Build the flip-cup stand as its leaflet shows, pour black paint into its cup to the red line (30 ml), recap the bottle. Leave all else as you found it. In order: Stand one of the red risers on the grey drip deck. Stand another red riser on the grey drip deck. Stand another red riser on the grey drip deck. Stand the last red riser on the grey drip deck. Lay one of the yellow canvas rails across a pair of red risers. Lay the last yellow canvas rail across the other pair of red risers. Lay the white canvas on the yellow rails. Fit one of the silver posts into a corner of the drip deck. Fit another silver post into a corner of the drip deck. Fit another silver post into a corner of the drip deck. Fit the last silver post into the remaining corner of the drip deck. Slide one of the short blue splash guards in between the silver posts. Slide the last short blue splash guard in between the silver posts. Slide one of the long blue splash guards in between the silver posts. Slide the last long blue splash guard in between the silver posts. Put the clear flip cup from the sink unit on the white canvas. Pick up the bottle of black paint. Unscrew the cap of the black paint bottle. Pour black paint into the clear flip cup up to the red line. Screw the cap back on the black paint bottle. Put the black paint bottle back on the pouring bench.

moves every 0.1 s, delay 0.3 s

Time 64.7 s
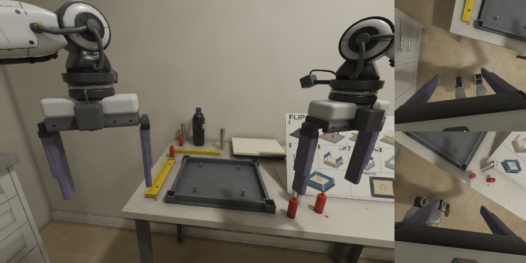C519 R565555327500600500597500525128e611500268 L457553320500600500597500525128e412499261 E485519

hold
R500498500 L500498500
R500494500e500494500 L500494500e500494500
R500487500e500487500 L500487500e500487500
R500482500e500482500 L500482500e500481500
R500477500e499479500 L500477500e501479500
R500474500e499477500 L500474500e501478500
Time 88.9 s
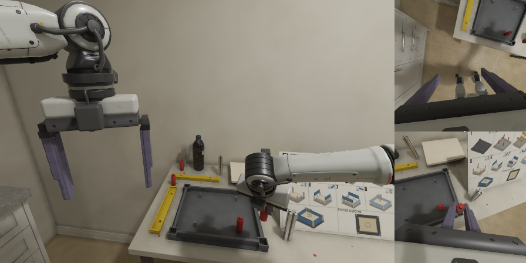C519 R550606366531583547584499446023e597530301 L457553320500600500597500525128e412498261 E485519

R437513523501487501500
R438514523501488501500
R443516521500489501500
R451517518501489501500
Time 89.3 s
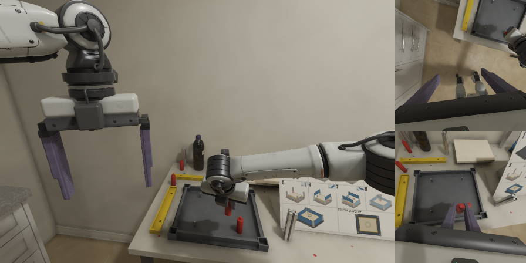C519 R522611376521583552593499464023e577533310 L457552320500600500597500525128e412498261 E485519

R467517512501489501500
R482515507501491501500
R493509503
R499503501
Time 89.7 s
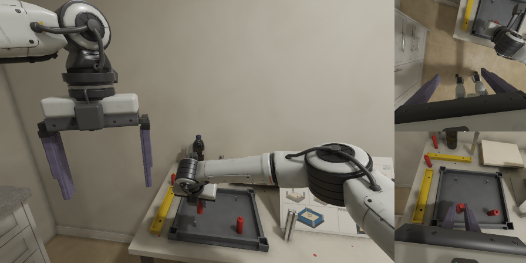C519 R499617384512583555598499480023e557539314 L457552320500600500597500525128e413498261 E485519

R501501500500499500500
hold
hold
hold
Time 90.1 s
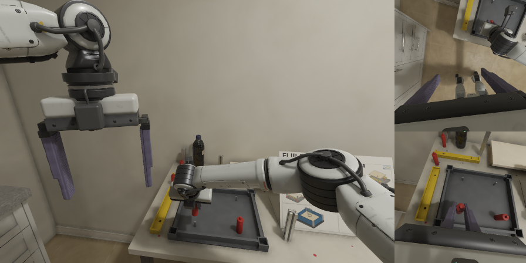C519 R496621386508583556599500486023e554542314 L457552320500600500597500525128e413498261 E485519

hold
R500502500
R500505500
R500506500
R500505500
R500505500501500500500
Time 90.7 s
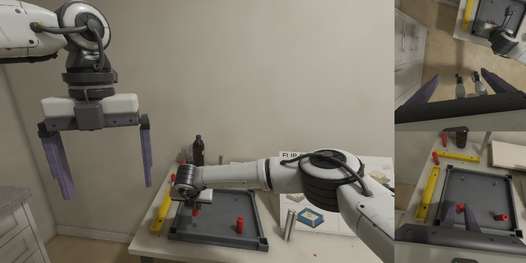C519 R496621386507583556599500487023e555542314 L457552320500600500597500525128e412498261 E485519

R500506500
R500506500
R500505500
R500505500
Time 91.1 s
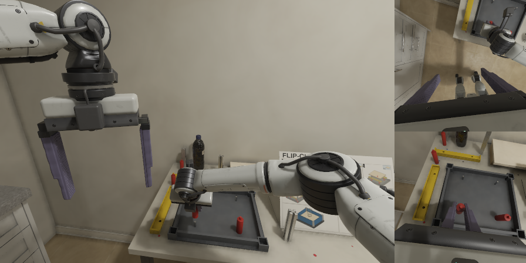C519 R496624386507582556599500487023e554544314 L457552320500600500597500525128e412498261 E485519

R500506500
R500506500
R500505500501500500500
R500505500
